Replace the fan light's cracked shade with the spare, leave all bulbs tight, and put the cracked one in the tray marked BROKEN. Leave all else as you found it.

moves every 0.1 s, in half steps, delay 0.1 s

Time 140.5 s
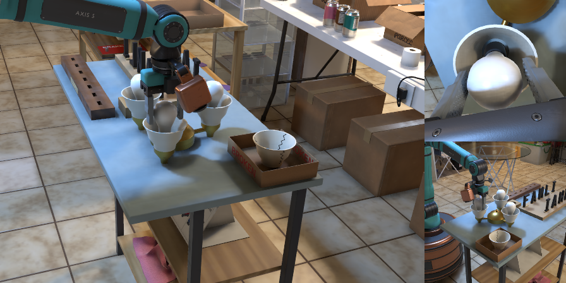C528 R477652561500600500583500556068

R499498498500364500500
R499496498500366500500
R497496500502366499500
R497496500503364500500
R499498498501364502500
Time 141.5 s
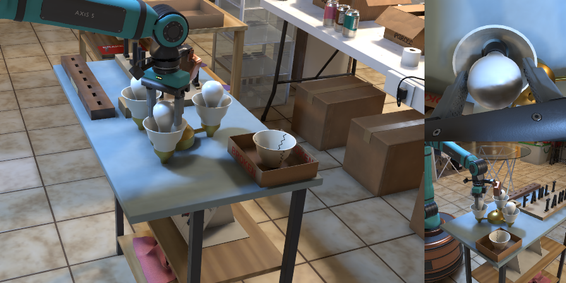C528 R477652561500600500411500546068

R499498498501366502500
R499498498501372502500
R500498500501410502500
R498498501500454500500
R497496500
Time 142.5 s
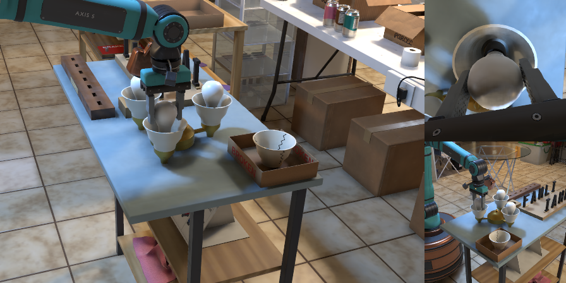C528 R477652560500600500409500458060

hold
R497498500500500500496
hold
R497498500500508500496
R497498500500546500500
R497498500500590500500
R497498500500622500500
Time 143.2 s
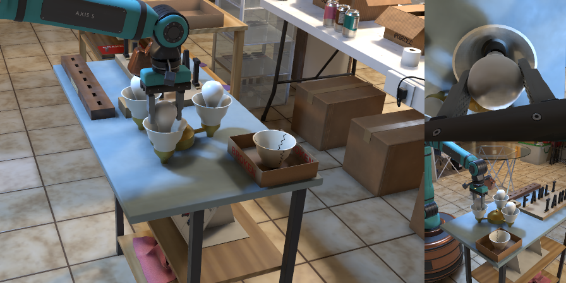C528 R477652560500600500406500465058

R497498500500634500500
R499498498500636500500
R500498500500636500500
R500498500500636500500
R500498500500636500500
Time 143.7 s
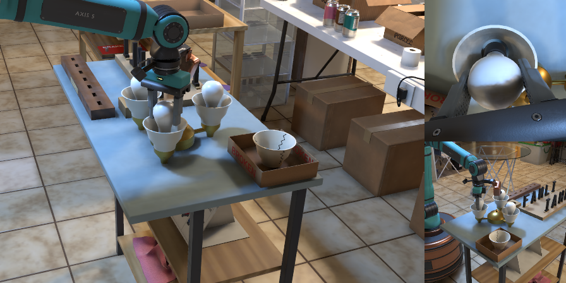C528 R477653560500600500418500558058

R500498500500636500500
R500498500500636500500
R499498498500636500500
R499498498500636500500
R499498498499636498500
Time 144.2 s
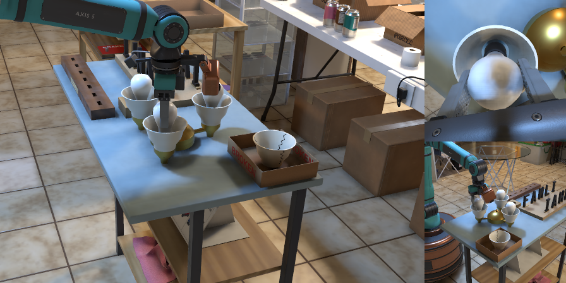C528 R477653560500600500508500600058

R499498498499636498500
R499498498500636500500
R499498498500636500500
R499498498500634500500
R499498498500634500500
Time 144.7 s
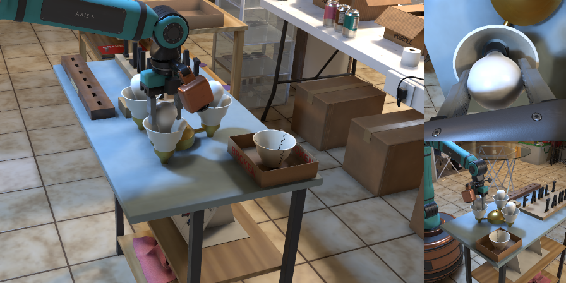C528 R477653561500600500590500544058

R499498498500636500500
R499498498500636500500
R499498498500636500500
R499498498500628500500
R499498498500590500500
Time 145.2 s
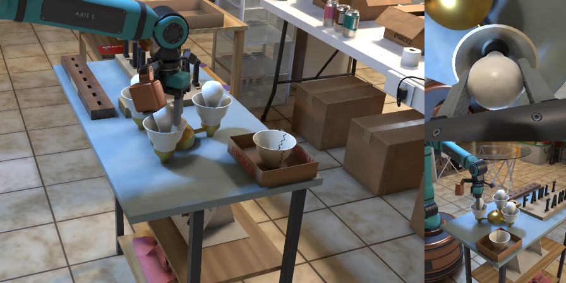C528 R477653561500600500584500446058

R499498498500546500500
hold
hold
hold
R497498500500500500510
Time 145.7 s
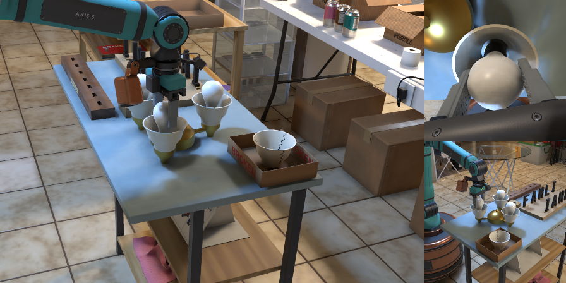C528 R477653560500600500557500418058

hold
hold
hold
R499496498500492500500
R499496498500456500500
R499498498500412500500
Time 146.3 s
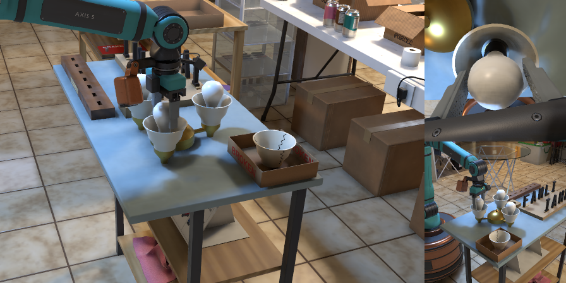C528 R477653560500600500558500418068

R499498498500382500500
R497498500500370500500
R497498500500368500500
R497498500500366500500
R499498498500368500500
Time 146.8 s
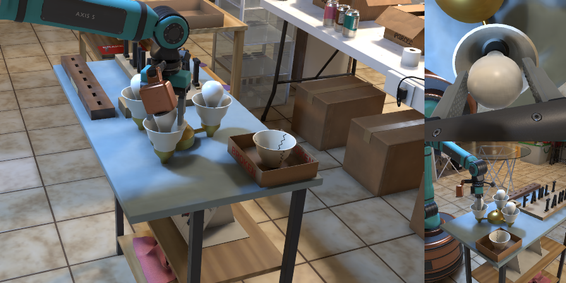C528 R477653560500600500599500485068

R500496500502368499500
R499496498502368499500
R497498500502368499500
R497498500499368498500
R497498500500368500500
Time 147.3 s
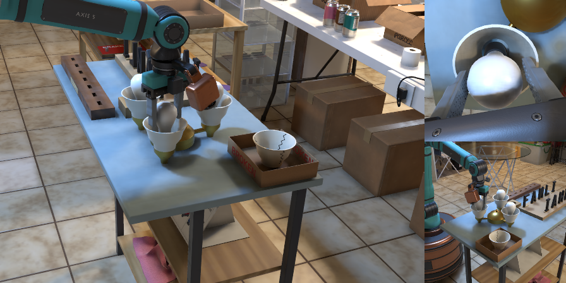C528 R477653560500600500565500576068

R499498498500366500500
R499498498502366499500
R499498498502368499500
R497496500502368499500
R499496498500368500500
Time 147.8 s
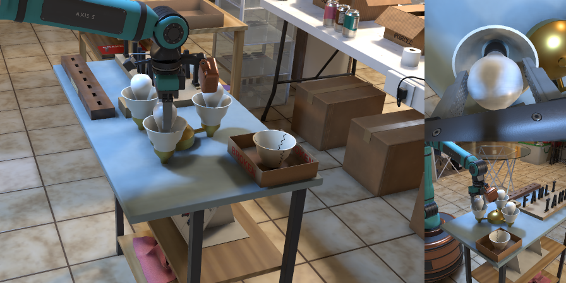C528 R477653560500600500470500596068

R500498500500368500500
R500498500500368500500
R500498500500368500500
R497498500500368500500
R497498500500374500500
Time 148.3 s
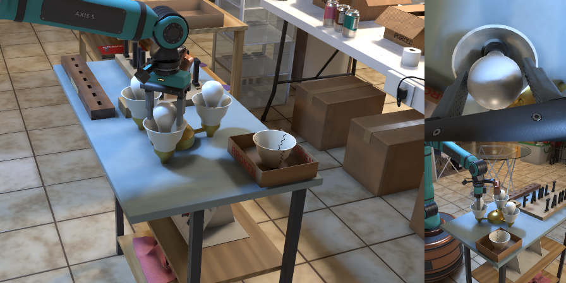C528 R477653561500600500404500526068

R497498500501412502500
hold
R499498498498488501500
R499498498500498500496
hold
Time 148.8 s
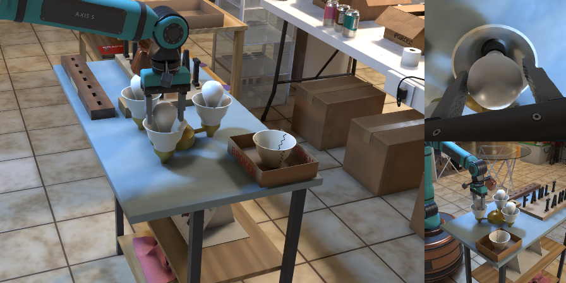C528 R477653560500600500405500468068

R499496498500500500496
hold
R500498500500500500496
R497498500
R497498500500500500496
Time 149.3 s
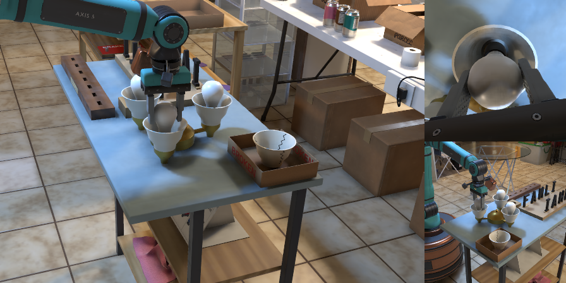C528 R477653560500600500405500468058

hold
R497498500500508500496
R497498500500546500500
R497498500500588500500
R497498500500618500500
R499500498500628500500
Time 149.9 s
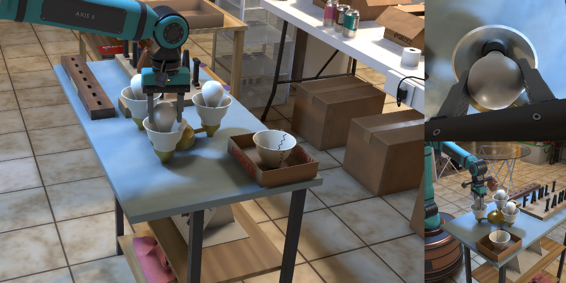C528 R477653560500600500400500490058

R499500498500630500500
R499498498500632500500
R497498500500632500500
R497498500500632500500
R497498500500632500500
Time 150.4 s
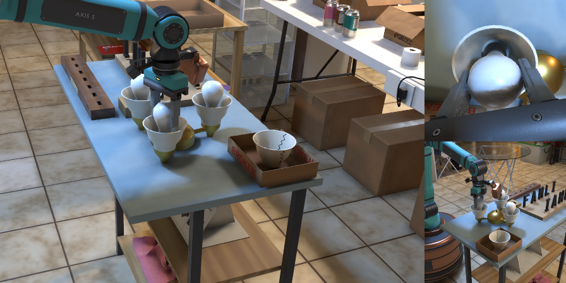C528 R477653560500600500437500577058

R499498498500632500500
R499498498500630500500
R499498498500630500500
R499498498500632500500
R499498498500632500500
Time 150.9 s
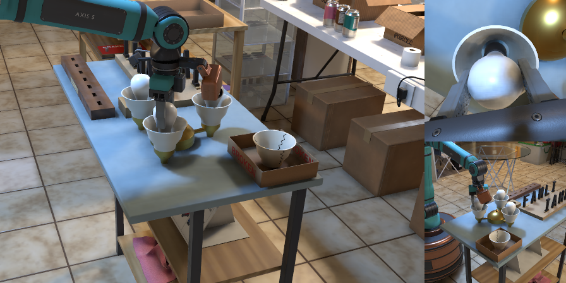C528 R477653560500600500531500595058

R499498498500632500500
R499498498500630500500
R499498498500632500500
R499500498500628500500
R499498498500612500500
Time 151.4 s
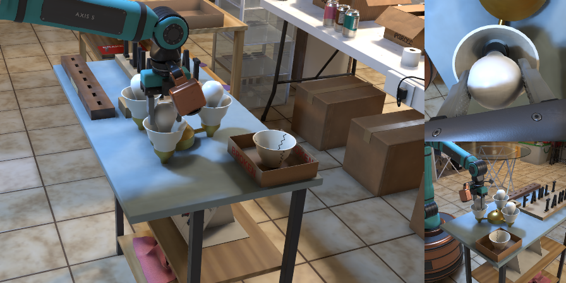C528 R477653560500600500597500526058

R499498498500592500500
R499498498500570500500
R499498498500552500500
R499498498500532500500
hold
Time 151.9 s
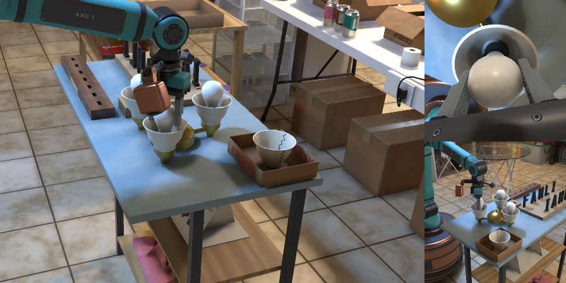C528 R477653560500600500592500460058

hold
hold
R498498501500502500522
hold
hold
